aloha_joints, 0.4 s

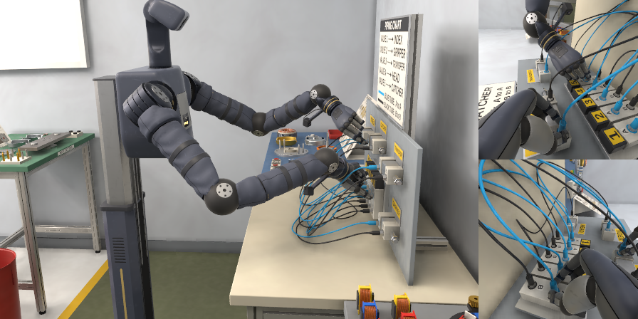R joints 42 24 -38 81 63 -47 -87, 690 -88 123, 76 5 -65, -7 100 1, 3, tips 16 34 124, 16 59 126, 6 45 63, -10 42 56, -22 41 51. L joints 57 22 -41 87 61 -59 -72, 692 55 259, 77 -6 -64, 7 100 0, 2, tips 17 -35 124, 16 -59 125, 7 -45 63, -10 -43 56, -22 -42 50. Torso joints 769. Base. Camera 473 -1474 604, -12 96 -26, 99 11 -3
[0.989, 0.392, -0.707, 1.510, 1.057, -1.034, -1.253, 0.03, 0.017, -0.035, 0.124, 0.016, -0.059, 0.125, 0.007, -0.045, 0.063, -0.010, -0.043, 0.056, -0.022, -0.042, 0.050, 0.738, 0.414, -0.670, 1.411, 1.098, -0.825, -1.513, 0.03, 0.016, 0.034, 0.124, 0.016, 0.059, 0.126, 0.006, 0.045, 0.063, -0.010, 0.042, 0.056, -0.022, 0.041, 0.051, 0.769, 0.000, 0.000, 0.000]

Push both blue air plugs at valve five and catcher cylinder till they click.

[0.999, 0.458, -0.678, 1.670, 1.059, -1.123, -1.140, 0.18, 0.016, -0.022, 0.124, 0.015, -0.071, 0.125, 0.007, -0.042, 0.067, -0.010, -0.040, 0.059, -0.022, -0.041, 0.053, 0.755, 0.494, -0.638, 1.580, 1.078, -0.924, -1.376, 0.18, 0.015, 0.022, 0.125, 0.015, 0.072, 0.126, 0.006, 0.042, 0.067, -0.010, 0.041, 0.060, -0.021, 0.038, 0.054, 0.769, 0.000, 0.000, 0.000]
